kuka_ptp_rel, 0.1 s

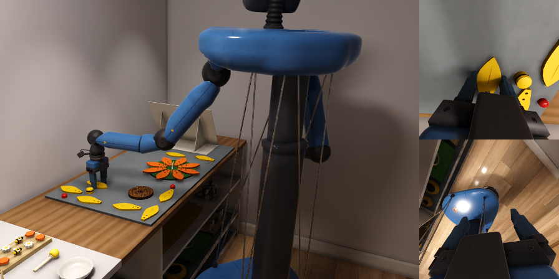R joints 0 -32 128 0 -96 0, 240 -215 768, 0 0 -100, 0 -100 0, 94. L joints 56 29 63 0 -92 161, 373 658 777, 0 0 -100, -61 79 0, 51. Torso joints 657. Base. Camera -1228 828 1527, 86 -39 -32, -40 -91 4

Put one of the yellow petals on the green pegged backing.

L: PTP_REL {A1 0.00, A2 -0.08, A3 1.06, A4 0.00, A5 -0.96, A6 0.00}
L: GRIP(41.1)
